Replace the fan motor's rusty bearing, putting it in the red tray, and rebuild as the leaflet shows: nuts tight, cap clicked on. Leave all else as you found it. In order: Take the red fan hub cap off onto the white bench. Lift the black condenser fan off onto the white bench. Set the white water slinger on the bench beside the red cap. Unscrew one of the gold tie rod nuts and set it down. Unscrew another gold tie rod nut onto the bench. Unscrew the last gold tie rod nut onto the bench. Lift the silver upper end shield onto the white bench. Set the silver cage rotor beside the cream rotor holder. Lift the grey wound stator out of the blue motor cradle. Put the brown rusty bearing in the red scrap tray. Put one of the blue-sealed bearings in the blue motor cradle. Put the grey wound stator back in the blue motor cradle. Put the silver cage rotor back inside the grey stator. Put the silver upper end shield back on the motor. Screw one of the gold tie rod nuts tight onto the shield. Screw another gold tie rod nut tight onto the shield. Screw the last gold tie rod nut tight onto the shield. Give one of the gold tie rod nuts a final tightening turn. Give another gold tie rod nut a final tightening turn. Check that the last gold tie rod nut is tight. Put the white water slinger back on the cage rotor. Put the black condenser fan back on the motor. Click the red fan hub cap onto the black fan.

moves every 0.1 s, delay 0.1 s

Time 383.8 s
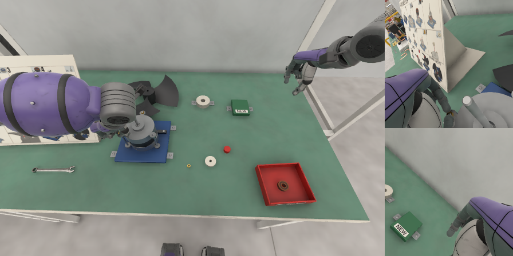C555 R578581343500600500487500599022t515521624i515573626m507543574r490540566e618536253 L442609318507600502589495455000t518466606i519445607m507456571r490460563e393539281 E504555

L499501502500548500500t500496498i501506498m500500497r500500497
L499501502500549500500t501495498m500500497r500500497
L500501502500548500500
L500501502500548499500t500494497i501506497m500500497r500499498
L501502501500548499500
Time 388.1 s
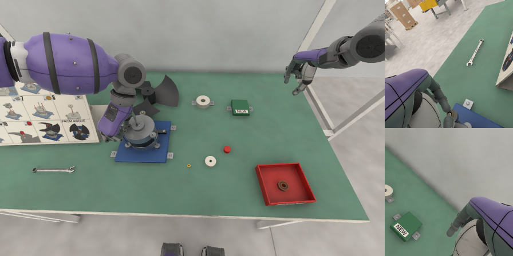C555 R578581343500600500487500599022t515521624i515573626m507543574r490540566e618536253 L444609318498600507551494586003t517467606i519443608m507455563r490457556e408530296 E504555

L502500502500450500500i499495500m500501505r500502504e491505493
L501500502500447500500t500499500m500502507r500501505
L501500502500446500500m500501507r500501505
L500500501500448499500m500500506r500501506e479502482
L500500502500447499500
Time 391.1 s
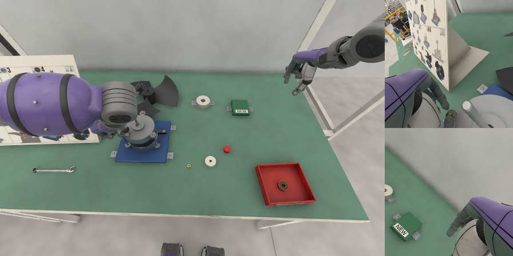C555 R578581343500600500487500599022t515521624i515573626m507543574r490540566e618536253 L443609318506600505598495483005t517468606i518438608m506457574r490460566e398543285 E504555

L500500500
hold
hold
Lt500496500i500505500
hold
L500500500500501500500i501505500
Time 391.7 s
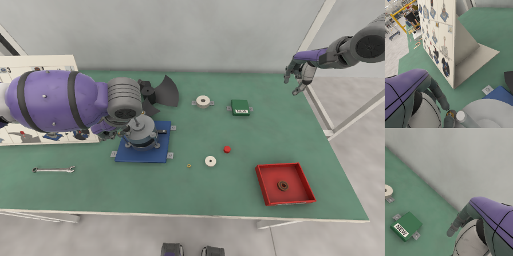C555 R578581343500600500487500599022t515521624i515573626m507543574r490540566e618536253 L443609318506600505599495486001t517466606i518441608m506457574r490460566e399543286 E504555

Lt501502500i501505500
L499501500i501505500
L499501500500502500500i500501500
L500501500500508500500t500498499i500501498r500500499
L500500500500517500500t500496498i500502498m500500497r500500497e492493494
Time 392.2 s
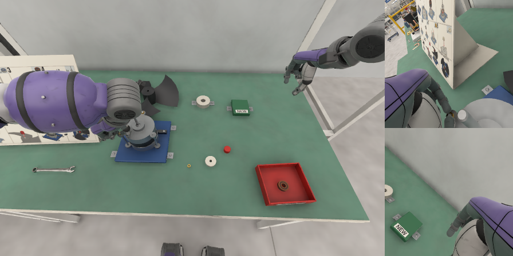C555 R578581343500600500487500599022t515521624i515573626m507543574r490540566e618536253 L443609318506600504598495481001t518467606i519445608m506457574r490460566e398543285 E504555

L499500501500530500500
L499501501500541500500t500496499i501504499m500500497r500500497
L499501502500547500500i501505498m500500497r500500497
L499501502500549500500t500495498i501506497m500500497r500500497e473484467
L499501502500548500500m500500497r500500497
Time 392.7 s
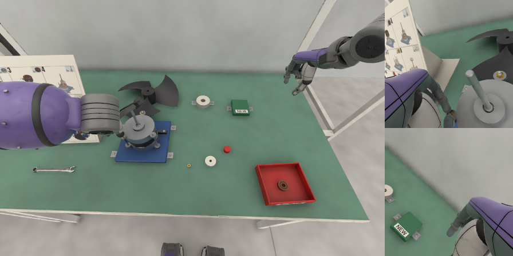C555 R578581343500600500487500599022t515521624i515573626m507543574r490540566e618536253 L442609319507600499555495417000t517466606i519445608m507457569r490460560e387537274 E504555

L500501502499548500500
L500501501499549500500t501494497m500500497r500499498
L500501501500548499500
L501502501500546499500m500500497r500499498
L501502500500545499500
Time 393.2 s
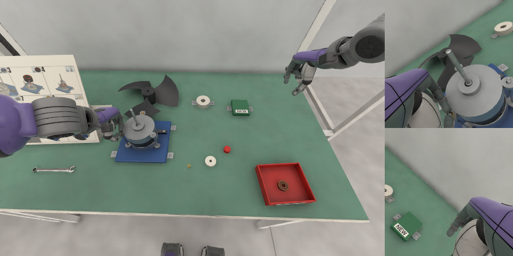C555 R578581343500600500487500599022t515521624i515573626m507543574r490540566e618536253 L443609320503600493473494404000t518465606i519445608m507457564r490459557e378532259 E504555

L501502500500541499500
L501501500500537499500m500499499r499499499
L501501500500536500500e502495508
L501501500500536500500
L501501500499535500500
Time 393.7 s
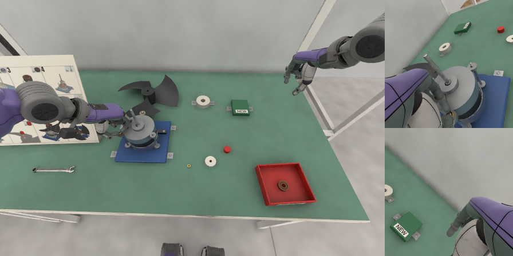C555 R578581343500600500487500599022t515521624i515573626m507543574r490540566e618536253 L443609320499600493422495437000t518465606i519445608m507456563r489458556e378529259 E504555

L501502499499537500500
L501501499500543500500
L502501499500547499500
L501501498499548500500e518504532
L501501498499548500500
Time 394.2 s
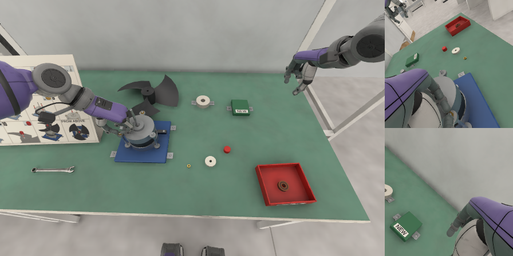C555 R578581343500600500487500599022t515521624i515573626m507543574r490540566e618536253 L444609320494600496401495509000t517465606i519445608m507456563r489457556e385531272 E504555

L501501498500549500500
L501502498500549500500e524502531
L500502497500549501500
L500502497500548501500
L500502497500548501500e524500523
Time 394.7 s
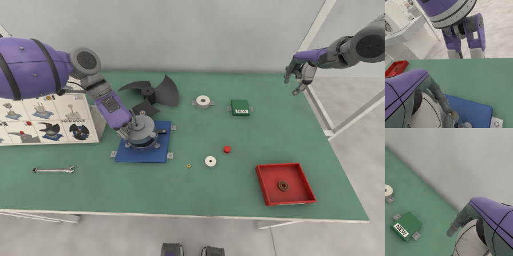C555 R578581343500600500487500599022t515521624i515573626m507543574r490540566e618536253 L444609319493600502443495582000t517465606i519445608m507456563r489457556e397532287 E504555

L499502497500548501500
L499502498500549501500
L499502498500547501500e517496514
L498502498500548500500
L498502498500545500500
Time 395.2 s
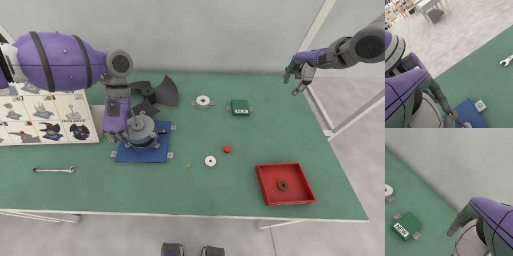C555 R578581343500600500487500599022t515521624i515573626m507543574r490540566e617536253 L444609318498600507534495594000t518465606i519445608m507456563r489457556e407531295 E504555

L498501499500537501500
L498501499500527501500e505495504
hold
L499501500500503500500
hold
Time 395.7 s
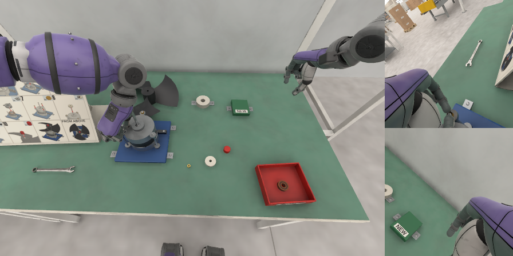C555 R578581343500600500487500599022t515521624i515573626m507543574r490540566e618536253 L444609318499600507562495579000t518465606i519445608m507456563r489457556e409529296 E504555

hold
Lt501497499i501504498
L500501500t500499500i500501500
Lt500501500i500499500
L500501500501495500500t500502500i500498500
L501501501501478500500t500503500i500497500
L502501501500459500500t500503501i499497500
L502500502500449500500t500502500i499495500m500501504r500501503e490505493
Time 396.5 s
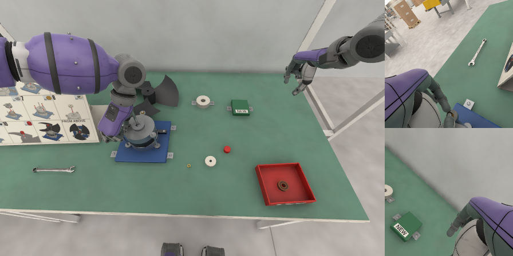C555 R578581343500600500487500599022t515521624i515573626m507543574r490540566e618536253 L444609318497600507544495590004t518468606i519443608m507456563r489457556e408531295 E504555

L501500502500447500500t500499500m500500506r501502506
L501500503500446499500m500500506r501502506
L500500502500446499500t500499500m500500506r500501506e478502480
L500500502500447500500m500500505r500500504
L500500502501448500500m500500502
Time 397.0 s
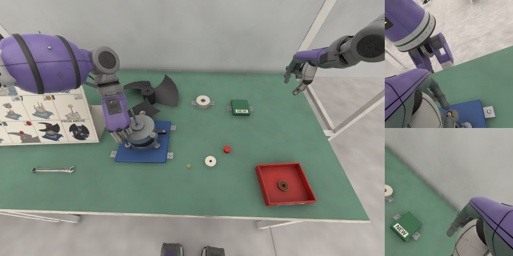C555 R578581343500600500487500599022t515521624i515573626m507543574r490540566e618536253 L444609319492600501443495582006t518468606i518438608m507456572r490460565e398532288 E504555

L499501502501448499500m499500502r500500501e472498470
L498499502501447499500r500500501
L498499502500446499500m500500501
L499500501500448499500
L498500500501450500500e481493467
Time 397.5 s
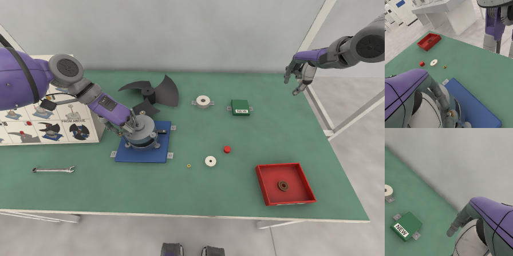C555 R578581343500600500487500599022t515521624i515573626m507543574r490540566e618536253 L444609320494600494400494501006t518468606i518438608m506457574r490460566e384531271 E504555

L498500500501452500500
L499500500501457500500
L499501500500461499500
L500500499500464499500
L500500499500464500500
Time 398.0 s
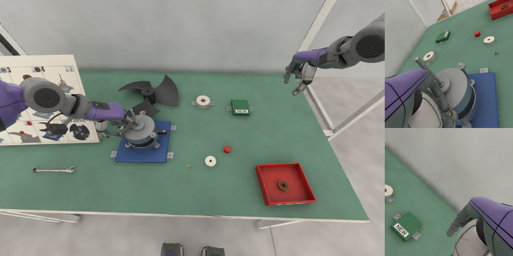C555 R578581343500600500487500599022t515521624i515573626m507543574r490540566e618536253 L443609320499600492423494437006t518468606i518438608m506457574r490460566e378529259 E504555

L499500499500465500500
L498499500501464500500
L498500500501461500500
L499500500501455500500
L499500499500451500500
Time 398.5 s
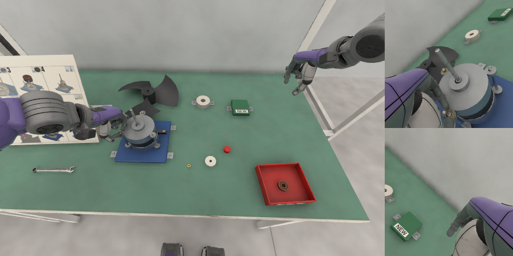C555 R578581343500600500487500599022t515521624i515573626m507543574r490540566e618536253 L442609319504600493479494402006t518468606i518438608m506457574r490460566e378532259 E504555

L500499499500449500500e515509532
L500500499500448501500
L500500499500446501500
L500501498500446501500e529515541
L501501498499446501500
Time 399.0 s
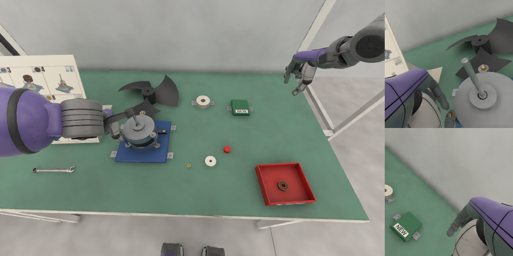C555 R578581343500600500487500599022t515521624i515573626m507543574r490540566e618536253 L442609319509600500566494425006t518468606i518438608m506457574r490460566e389538276 E504555

L501500498499451501500
L501500498499460501500e522511522
L501500498499473501500
L501500499499487501500
hold
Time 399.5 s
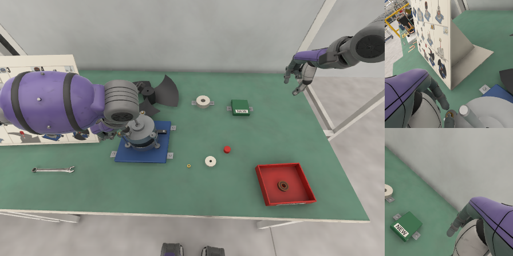C555 R578581343500600500487500599022t515521624i515573626m507543574r490540566e618536253 L443609318506600505599495486006t518468606i518438608m506457574r490460566e398543286 E504555

hold
hold
L500501500t500495500i501505500
hold
Li501505500
Lt500502500i500505500
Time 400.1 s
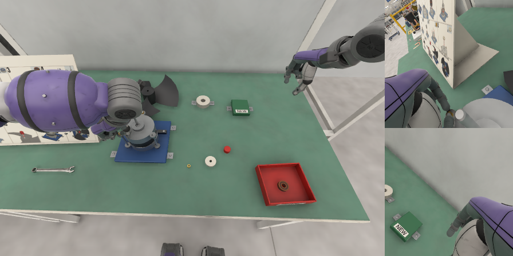C555 R578581343500600500487500599022t515521624i515573626m507543574r490540566e618536253 L443609318505600505599495486001t517465607i519442608m506457574r490460566e399543286 E504555

Li500505500
L499501500500502499500t500500499i500501499
L500500500500509499500t500496498i500501498m500500499r500500498
L500500500500517500500m500500497r500500497
L499500501500530500500t500496499i500503499r500500497
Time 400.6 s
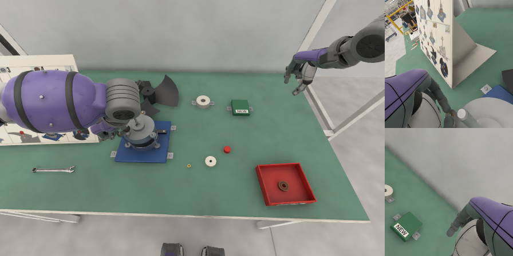C555 R578581343500600500487500599022t515521624i515573626m507543574r490540566e618536253 L443609318506600504597495478000t518466606i519445607m507456573r490460565e397542284 E504555

L499500502500542500500m500500497r500500497e479487479
L499500502500547500500i501505498m500500497r500500497
L499501502500548500500t501496498m500500497r500500497
L500501502500549500500t501495498m500500497r500499498
L500501502500548500500
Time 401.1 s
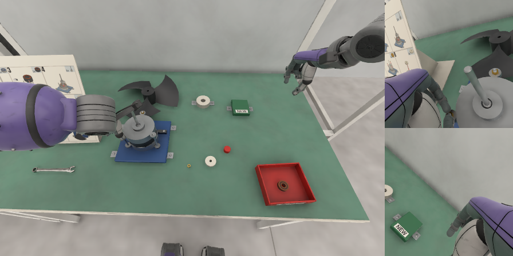C555 R578581343500600500487500599022t515521624i515573626m507543574r490540566e618536253 L442609319507600498555495417000t517465606i519445608m507456568r490460560e385536271 E504555

L501501502500549499500t501494498i501506497m500500497r500499498e481485466
L501501502500547499500
L501501501500547499500
L501502501500545499500m500499498r500499498
L501502501500541499500
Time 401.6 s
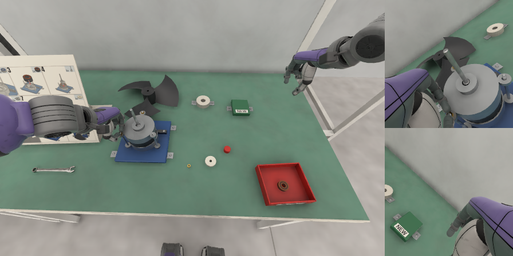C555 R578581343500600500487500599022t515521624i515573626m507543574r490540566e618536253 L443609320503600493466494406000t517465606i519445608m507456565r490458557e378530258 E504555

L501502500500538500500
L501502500500536500500
L501502500500536500500
L501502500500536500500
L501502500499538500500e509499521
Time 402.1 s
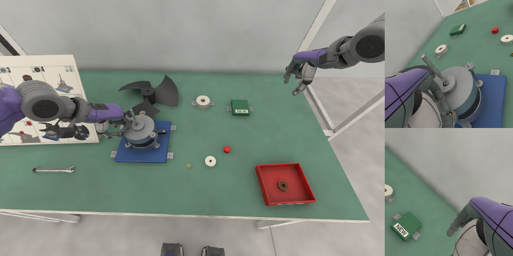C555 R578581343500600500487500599022t515521624i515573626m507543574r490540566e618536253 L443609320498600494415495447000t517465606i519445608m507455563r490457556e379530261 E504555

L502502500499543500500
L502502499499547499500
L502502499499548499500
L502502498499548500500e521504534
L501502498499549501500
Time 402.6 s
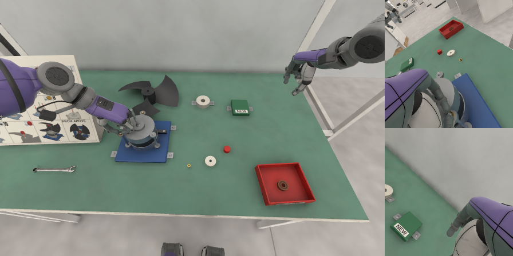C555 R578581343500600500487500599022t515521624i515573626m507543574r490540566e618536253 L444609320494600497402495517000t518465606i519445608m507455563r490457556e387531276 E504555

L501502498499549501500
L501502498499549500500e526503530
L500502498499548500500
L500502498499548501500
L500502498499548502500e523498521
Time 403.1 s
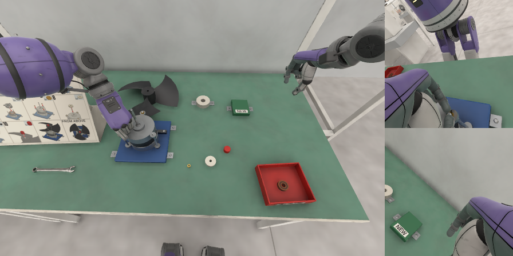C555 R578581343500600500487500599022t515521624i515573626m507543574r490540566e618536253 L444609319494600503450495587000t517465606i519445608m507455563r490457556e400532289 E504555

L499502498500548501500
L499502498500549501500
L498502498499549501500e516495512
L498501499499544501500
L498501499499538501500
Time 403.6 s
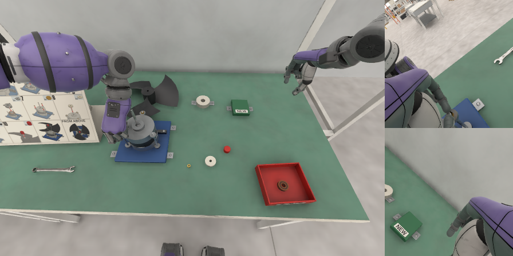C555 R578581343500600500487500599022t515521624i515573626m507543574r490540566e618536253 L444609318498600507534494594000t517465606i519445608m507455563r490457556e408530296 E504555

L499501500500526501500
L499501500500513501500
hold
hold
L500500500500500500500
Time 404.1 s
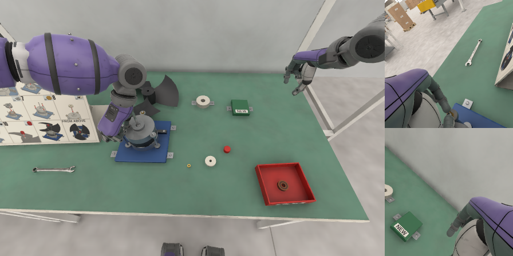C555 R578581343500600500487500599022t515521624i515573626m507543574r490540566e618536253 L444609318499600508561494579000t517465606i519445608m507455563r490457556e408529296 E504555

hold
hold
Li502507496m500500499
Lt500496498i501505497
Lt500499500i500501500m500500501
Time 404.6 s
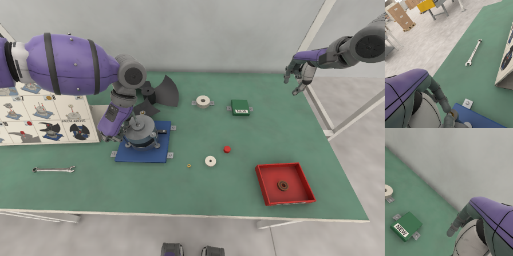C555 R578581343500600500487500599022t515521624i515573626m507543574r490540566e618536253 L444609318500600508561494579000t517465606i520445608m507455563r490457556e408529296 E504555

L499501501t500501500i499499500m500500501
Lt500502500i499498500
L500501500500493501500t500503500i499497500
L501501500500474501500t500503500i499497500
L501500501500456500500i499495500m500501504r500501504
L501500502500448499500t501500500m500500506r500502506e489505492
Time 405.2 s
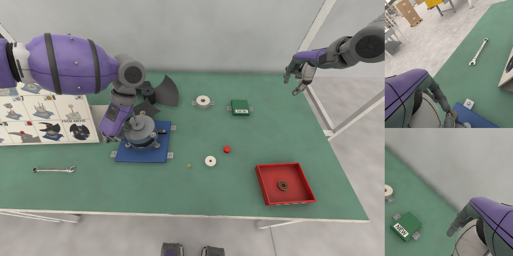C555 R578581343500600500487500599022t515521624i515573626m507543574r490540566e618536253 L444610318497600507540495591005t517468606i518441608m507455564r490457556e407531295 E504555

L501500502500447499500m500500506r500502506
L501500502500448500500t500499500m500500506r500501505
L500500502500448500500r500500504e479502481
L500500502500447499500
L499500502500447499500m499500501
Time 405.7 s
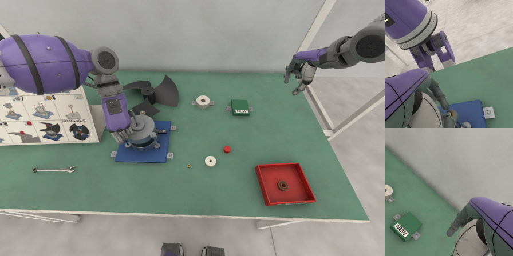C555 R578581343500600500487500599022t515521624i515573626m507543574r490540566e618536253 L444610320492600501441494580006t517468606i518438608m507456573r490460565e397533287 E504555

L499501501500447499500e473497470
L499500502501447499500m500500501
L498500502501447500500m500500501
L498500501500447500500
L498500500501450499500
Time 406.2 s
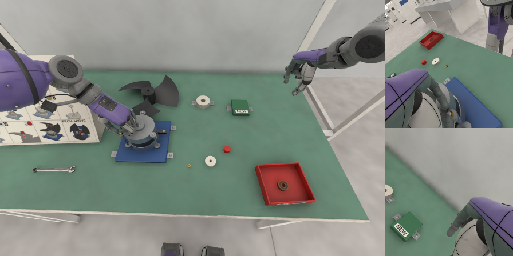C555 R578581343500600500487500599022t515521624i515573626m507543574r490540566e618536253 L443610320494600494400494497005t517468606i518438608m506456574r490459566e384531271 E504555

L498500500501453499500e485493471
L498500500501457500500
L500500500500462500500
L500500499500465499500
L499500499500464499500
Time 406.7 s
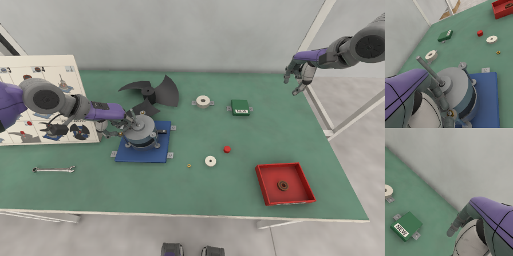C555 R578581343500600500487500599022t515521624i515573626m507543574r490540566e618536253 L443610320500600492428494430005t517468606i518438608m506456574r490459566e378529259 E504555

L499500499500464500500
L499500500500464500500
L498500500501460500500
L498500499501455500500
L499500499501450500500
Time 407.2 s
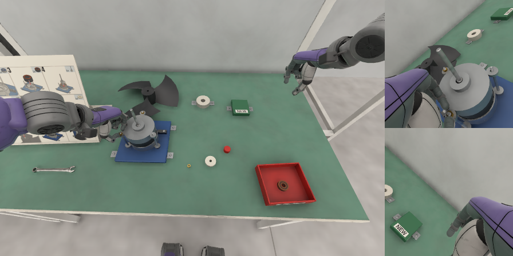C555 R578581343500600500487500599022t515521624i515573626m507543574r490540566e618536253 L442610320505600494483494402006t517468606i518438608m506456574r490459566e378532259 E504555

L500500499500448501500
L500500499500447501500e522512541
L500500499500447501500
L500500498499446501500
L501502497499447501500e530515536
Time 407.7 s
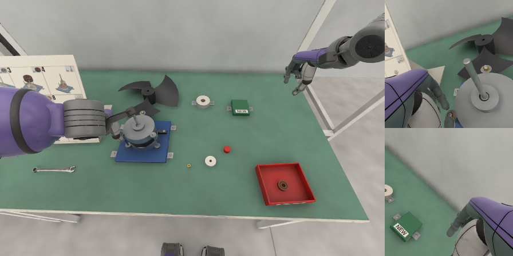C555 R578581343500600500487500599022t515521624i515573626m507543574r490540566e618536253 L442609319508600501576495435006t517468606i518438608m506456574r490459566e389539277 E504555

L502501498499453501500
L502500499499461501500
L501501498499475501500
L500500499
L500500499499498500500
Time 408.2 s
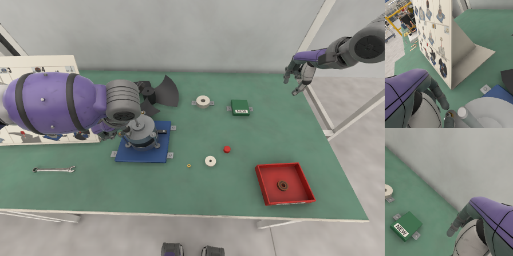C555 R578582343500600500487500599022t515521624i515573626m507543574r490540566e618536253 L442610318505600505599495486006t517468606i518438608m506456574r490459566e399544285 E504555

L500500500
Lt500499500i500501500
Lt500495500i501505500
hold
Lt500501500i500506500
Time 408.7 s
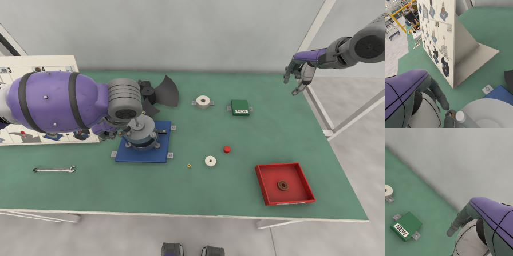C555 R578581343500600500487500599022t515521624i515573626m507543574r490540566e618536253 L443610319506600504599495486002t517466607i519442608m506456574r490459566e399544286 E504555

L499501500500501500500i500505500
Li500505500
L500500500t500499499i500501499
L500500500500506500500t501496498i501502497m500500499r500500499
L500500500500514500500i501503497m500500497r500500497
